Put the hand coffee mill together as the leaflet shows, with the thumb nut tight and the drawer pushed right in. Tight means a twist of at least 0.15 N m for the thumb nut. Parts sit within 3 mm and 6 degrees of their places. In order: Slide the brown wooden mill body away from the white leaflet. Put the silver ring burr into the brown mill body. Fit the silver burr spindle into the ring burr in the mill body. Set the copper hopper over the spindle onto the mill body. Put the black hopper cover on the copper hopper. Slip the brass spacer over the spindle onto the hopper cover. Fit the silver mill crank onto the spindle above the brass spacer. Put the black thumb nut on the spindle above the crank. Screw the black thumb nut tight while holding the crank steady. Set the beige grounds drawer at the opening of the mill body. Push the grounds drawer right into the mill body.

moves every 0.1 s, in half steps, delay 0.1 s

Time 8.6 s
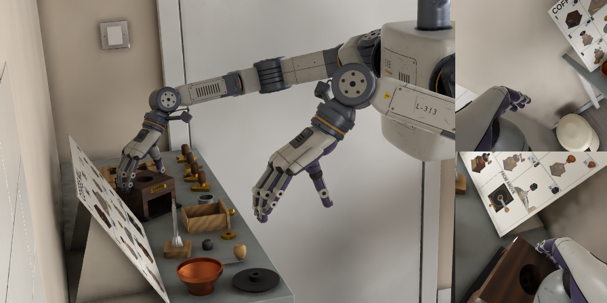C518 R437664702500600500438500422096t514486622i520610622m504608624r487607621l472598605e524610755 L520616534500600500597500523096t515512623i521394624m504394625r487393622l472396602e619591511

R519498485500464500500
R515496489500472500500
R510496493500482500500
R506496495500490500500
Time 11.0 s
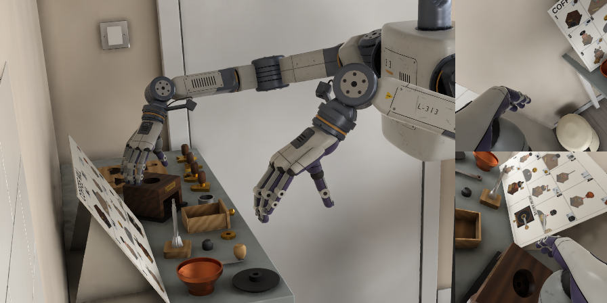C518 R440655699500600500459500409096t514473615i521620616m504619617r487620614l472616593e523606754 L520616534500600500597500523096t515512623i521394624m504394625r487393622l472396602e619591511

R500476500t501501500
hold
hold
hold
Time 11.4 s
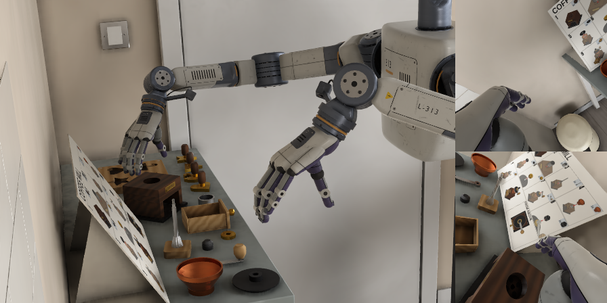C518 R440651699500600500459500409096t515474616i521619616m504619617r487620613l471617593e522605754 L520616534500600500597500523096t515512623i521394624m504394625r487393622l472396602e619591511

Rt500501500i500499501m500499500
Rt500503502i498496503m500483503r500491503l500498502
Rt503507505i496492506m500447493r500463504l501478512
Rt501510506i495489506m502433471r501428479l505443509
Rt500510505i496490505m503447457r502434454l507428480
Rt499507503m502477470r500462455l505449457
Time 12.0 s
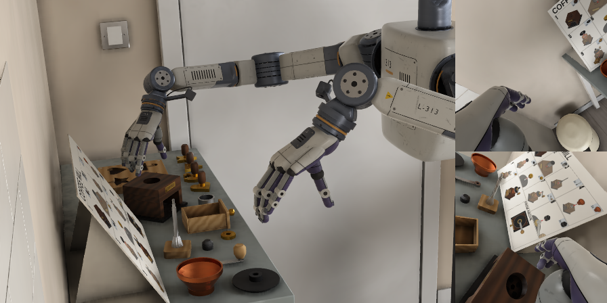C518 R440651699500600500459500409086t517482621i516610622m504556600r489560607l475575606e522605754 L520616534500600500597500523096t515512623i521394624m504394625r487393622l472396602e619591511

Rt499504502m501495487r501491473l502480463
Rm500499493r501499494l500499483
Rr501500498l501500496
R508494500500504500500t500513502i500488502r501500497l501500496
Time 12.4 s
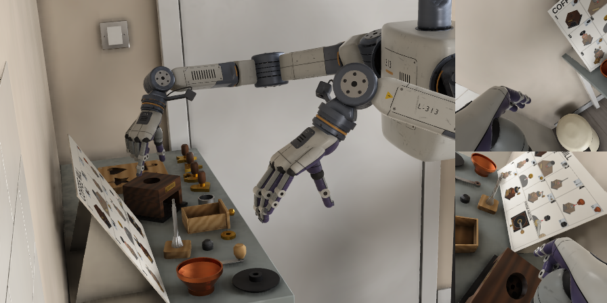C518 R440651699500600500459500409072t515488623i515606624m506544576r490540569l478539564e522605754 L520616534500600500597500523096t515512623i521394624m504394625r487393622l472396602e619591511

R524484500500510500500t500514502r500500497
R542482502500518500500t500513501i500488501
R557486502500528500500t500507500i500489500l500500499
R562494500500534500500i500490500
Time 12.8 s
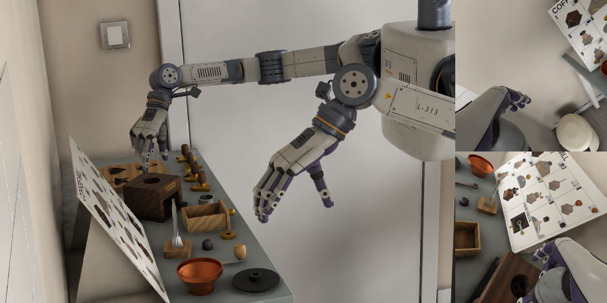C518 R447649700500600500450500413052t515501625i515592626m506544574r490540566l479539560e529604763 L520616534500600500597500523096t515512623i521394624m504394625r487393622l472396602e619591511

R564500499500536500500i500496500
R564508499500536500500t500502498i500497500
R562514500500538500500t500501500i500499500
R559520500499536499500t500506500i500490499m500500499r500501499l500500499
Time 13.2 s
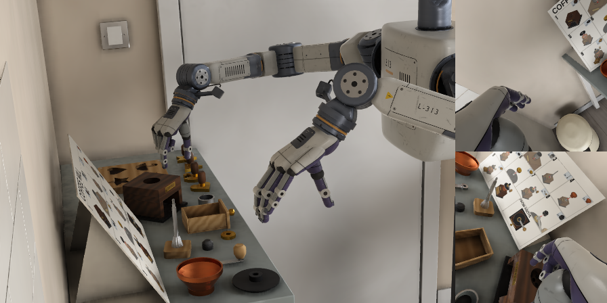C518 R460649699499600500430500429044t515505625i515584626m506544574r490540566l479539560e539601772 L520616534500600500597500523096t515512623i521394624m504394625r487393622l472396602e619591511

R557528500499536499500t500503500i500499500m500499500
R550536501499536499500
R541546500500538500500t500499500i500503500m500500501l501500500e515498511
R530550500500536500500t500502500i500501500r500500501e506504503 Le500494503
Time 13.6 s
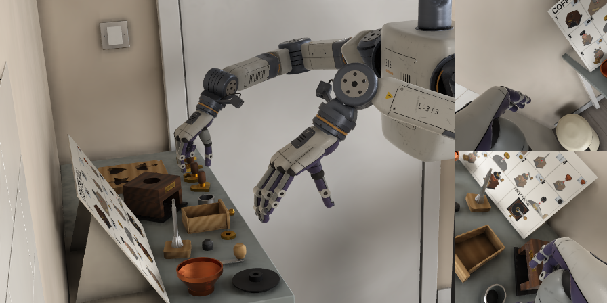C518 R471656700500600500413500450039t515509625i515582626m506543574r490541566l478539559e545601777 L520616534500600500597500523096t515512623i521394624m504394625r487393622l472396602e619591511

R517548498500532500500e499516496
R510540499499522499500i500501500
R503520500500510500500
hold
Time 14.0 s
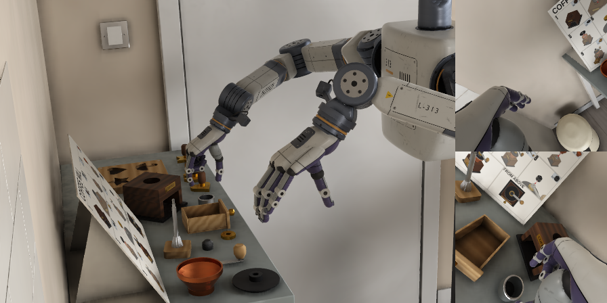C518 R475664700500600499405500468038t515510625i515583626m506544575r490541566l479539559e545604776 L520616534500600500597500523096t515512623i521394624m504394625r487393622l472396602e619590511

hold
hold
R500524500
R500548500
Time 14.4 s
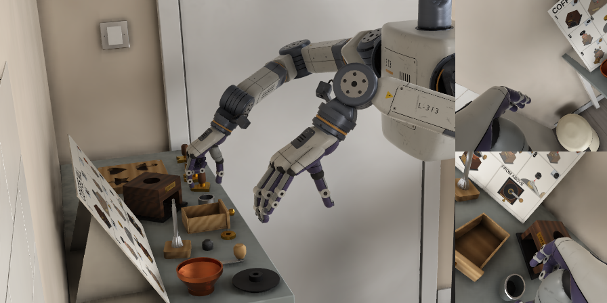C518 R475665700499600500405499468038t515510625i515583625m506544575r490541566l479539559e544604776 L520616534500600500597500523096t515512623i521394624m504394625r487393622l472396602e619590511

R501556499
R500544500
R500526500
hold
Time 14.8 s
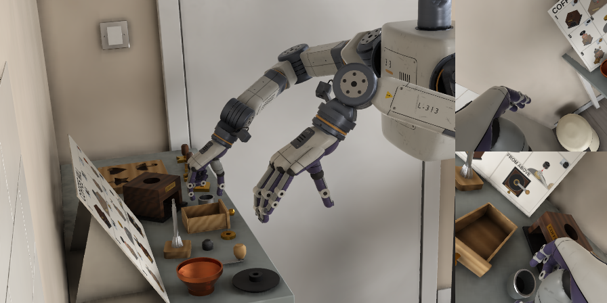C518 R475675700500600500405500468038t515510625i515583625m506544575r490541566l479539559e544608775 L520616534500600500597500523096t515512623i521394624m504394625r487393622l472396602e619590511

hold
hold
R500502500t500504500i500495500
R500502500500498500500
R500502500i500495500
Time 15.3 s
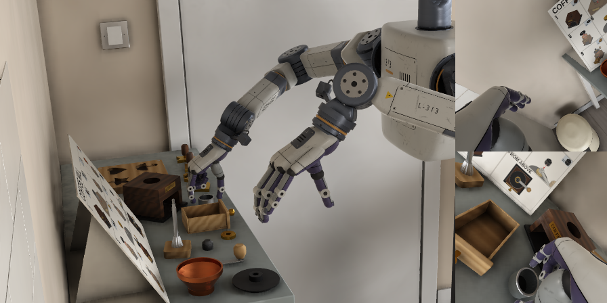C518 R475676699499600500405499468033t515513625i515579625m506544575r490541566l479539559e544608775 L520616534500600500597500523096t515512623i521394624m504394625r487393622l472396602e619590511

R500500500500502500500t500504500i500495500
Ri500495500
Rt500504500i500495500
Rt500504500i500495500
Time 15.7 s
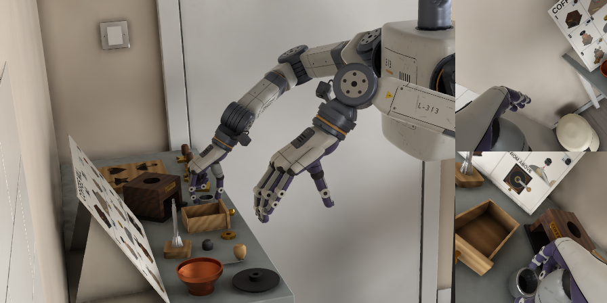C518 R475676699499600500405499469027t515517625i515574626m506544575r490541566l479539559e544608775 L520616534500600500597500523096t515512623i521394624m504394625r487393622l472396602e619590511

Rt500505500i499500500
Rt500503499i500496499
Rt500508498i501491498m500500498r500500498l500500499
Rt500512498i502485497m500500497r500500497l500500497
R500496500t501514498i502485497m500500497
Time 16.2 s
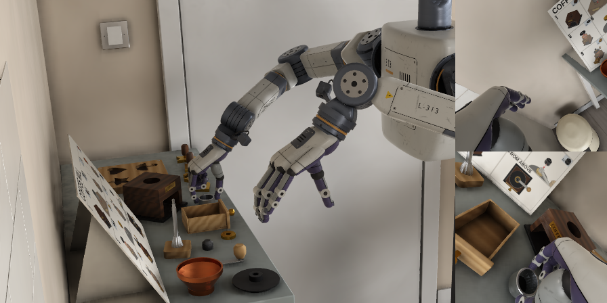C518 R475676700500600500405500469025t515518624i515573625m506544573r490541565l479539559e544608775 L520616534500600500597500523096t515512623i521394624m504394625r487393622l472396602e619590511

R500488500t501515498m500500497r500500497
R500474500t501515497i501486497m500500497r500500497l501501498
R494448500500496500500m500500497l501501498
R487420501501490499500m500500497r500500497l501501498
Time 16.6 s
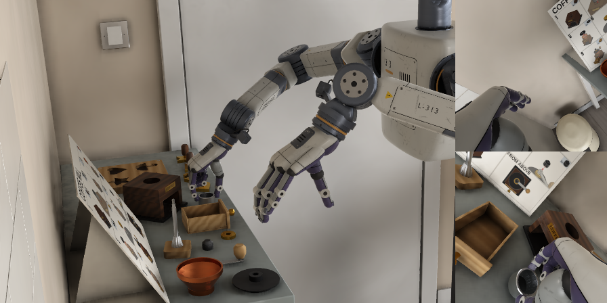C518 R475672699500600500405500469024t515519624i515572625m506544569r490540562l479540556e544606775 L520616534500600500597500523096t515512623i521394624m504394625r487393622l472396602e619590511

R470404500500486500500m500500497l500500498
R453402499499484499500m500500497r500501497l500500498
R429414500499482499500
R411434498500482500500m500500497r500501498l500501498e453490467
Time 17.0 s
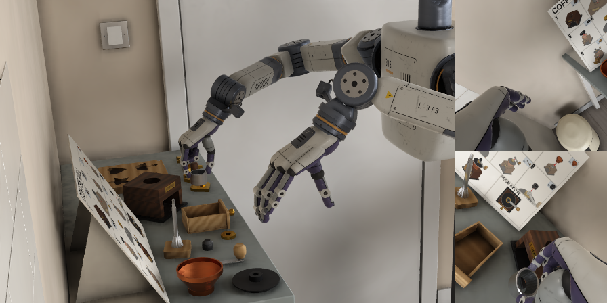C518 R467653700500600500409500459024t515519624i515572625m506544566r490541559l479541553e541601774 L520616534500600500597500523096t515512623i521394624m504394625r487393622l472396602e619590511

R395462498500484500500e441494454
R394486500500484500500m500501498r500501498
R411510500500486500500
R436524501501490501500
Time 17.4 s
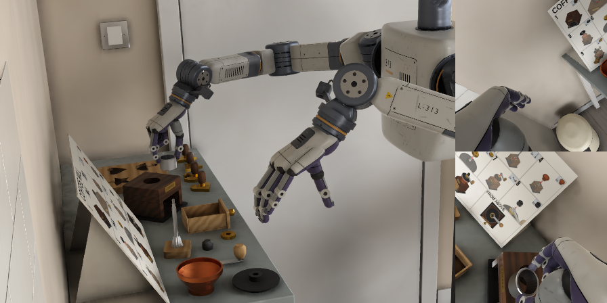C518 R446646699501600500415500448024t515519624i515572625m506544563r490542557l478541551e529602763 L520616534500600500597500523096t515512623i521394624m504394625r487393622l472396602e619591511

R469522501
R490510501500498503500
hold
hold
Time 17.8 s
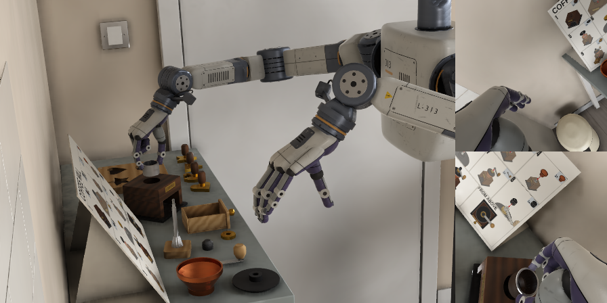C518 R440650699500600500417500445024t515519624i515572625m506545563r490542556l478541551e527603761 L520616534500600500597500523096t515512623i521394624m504394625r487393622l472396602e619590511

R500514500
R499530499
R499534499
R499528499
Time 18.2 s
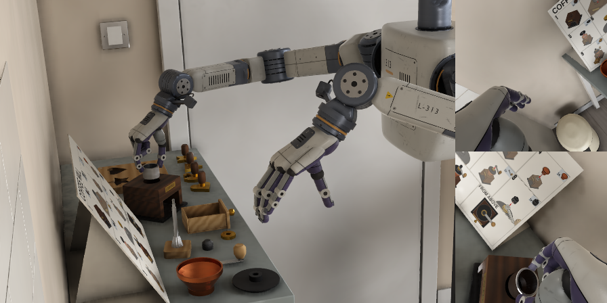C518 R440654699500600500417500445024t515519624i515572625m506545563r490542556l478541551e527605760 L520616534500600500597500523096t515512623i521394624m504394625r487393622l472396602e619590511

R500524500
R500524500
R501516501
hold
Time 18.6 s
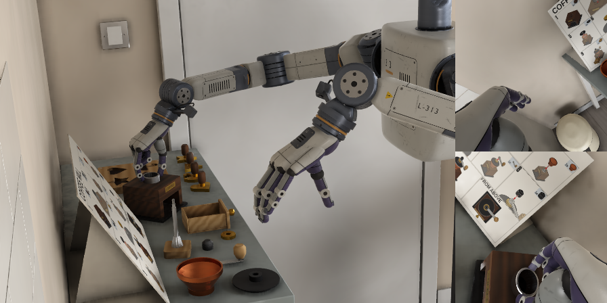C518 R439659699500600500417500445024t515519624i515571625m506545563r490542556l478541551e527607760 L520616534500600500597500523096t515512623i521394624m504394625r487393622l472396602e619590511

hold
R500504500
Rt501511498i502489498r500501500
Rt500504500i500496500
R500502500501498499500t500499500i500501500r500499500
Rt500497500i500503500r500499500
R500498500500502500500t500496500i500506500
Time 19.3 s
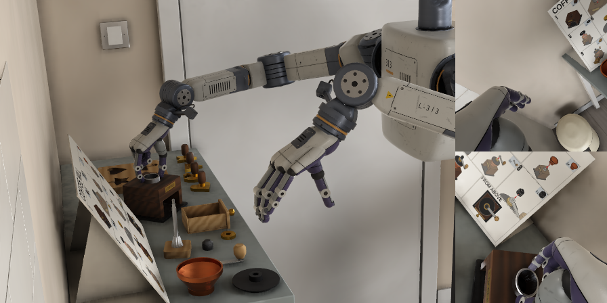C518 R440658699500600500417500444026t515517624i515572625m506545563r490542556l478541551e527607760 L520616534500600500597500523096t515512623i521394624m504394625r487393622l472396602e619590511

R500480497t500493500i500511500m500499505r500500503l500499501
R503458489500502500500t500495500m500498507r500499504l500498505
R515450454500510500500t500498500i500504500m500498508r500499507l500499504
R525460418499520501500m500500506l500499503
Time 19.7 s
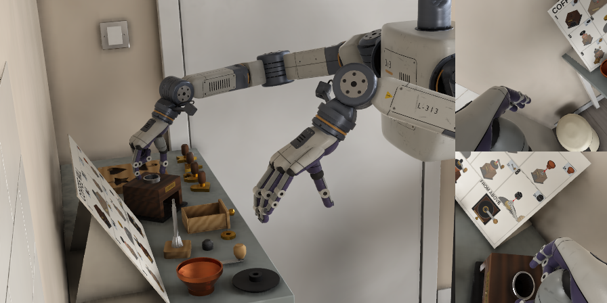C518 R440653697500600500416500446037t515511624i515582625m506543568r491541560l478540554e526605759 L520616534500600500597500523096t515512623i521394624m504394625r487393622l472396602e619590511

R531468395498526504500m500501504r499500504l500500502e473492468
R535474390498528504500e468492459
R533476391498530504500r500500502l501500502e461502443
R533480391499530501500m500500501e459508432
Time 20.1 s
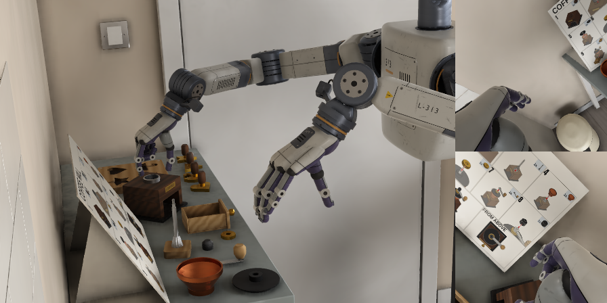C518 R447647676497600499407497463036t515512624i515582625m506544573r490541565l478540557e520604751 L520616534500600500597500523096t515512623i521394624m504394625r487393622l472396602e619590511

R533480388498530504500l500500502e457504420
R533482391500530503500l500500502
R536484391500530503500
R534482392500528503500
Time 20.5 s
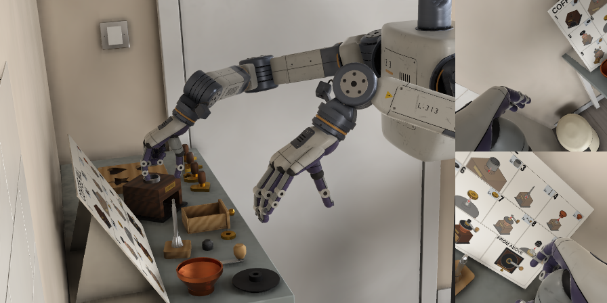C518 R454643653495600499401495484036t515512624i515582625m506544574r490541566l478539559e511605732 L520616534500600500597500523096t515512623i521394624m504394625r487393622l472396602e619590511

R528486406500524503500
R523488425500520503500
R513494458e491490454
R506498486501504501500e496492484
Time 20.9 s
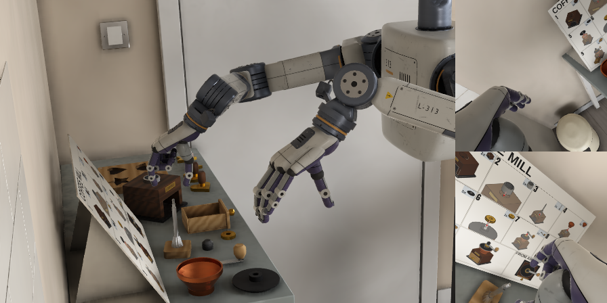C518 R460640635492600500400492500036t515512624i515582625m506544574r490541566l479539560e507605716 L520616533500600500597500523096t515512623i521394624m504394625r487393622l472396602e619590511

hold
R500502503
hold
hold
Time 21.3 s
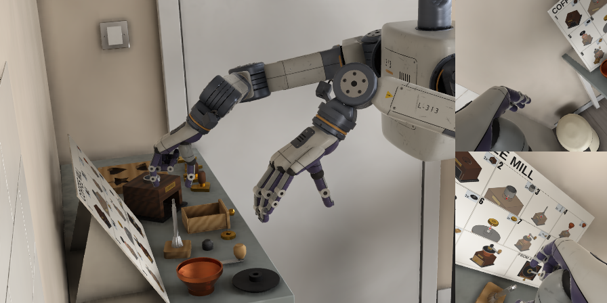C518 R460640635492600500400492501036t515512624i515582625m506544574r490541566l479539560e507604716 L520616534500600500597500523096t515512623i521394624m504394625r487393622l472396602e619590511

R500506500t500512500i500488500
R500512500
R500514500t500511500i500488500
R499514499t500510500
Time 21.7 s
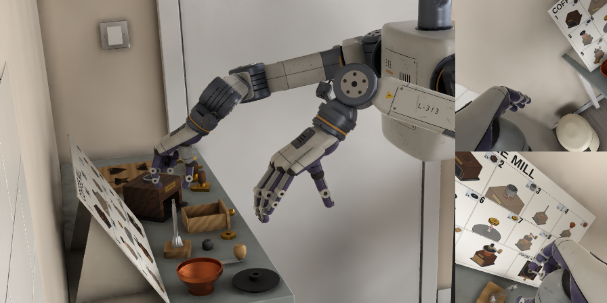C518 R460641635492600500400492501021t515521624i515572625m506544574r490541566l479539560e508606716 L520616534500600500597500523096t515512623i521394624m504394625r487393622l472396602e619590511

R499514499t500503500i500494500
R499518499t500503500i500495500
R500524500t500501499i500497499
R500530500t500507498i501493498m500500499r500500499l500500499
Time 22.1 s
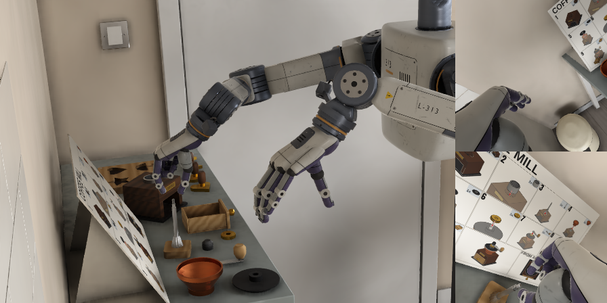C518 R460645634492600500400492501012t515527625i515565626m506543574r490541566l479539560e508608715 L520616534500600500597500523096t515512623i521394624m504394625r487393622l472396602e619590511

R499534501t500502499i500497499m499500500r499500500l500499500
R499536501t501506499i501493499m500500499r500500499l500500499
R500524500t501509498i501491498m500500497r500500497l501500497
R500508500t501510497i502489497
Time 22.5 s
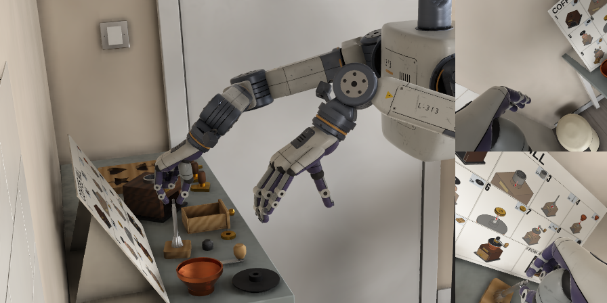C518 R460652635492600500400492501004t515532623i516559624m506543573r490540565l478539559e509611716 L520616534500600500597500523096t515512623i521394624m504394625r487393622l472396602e619590511

Rt499495502i499507502m500500502r500500502l500500501
Rt499492503i498510503m500500502r500500502l500500502
Rt500495502i499505502m500500503r500500503
R500502500500498500500t501506498i501493498m500500499r500500499
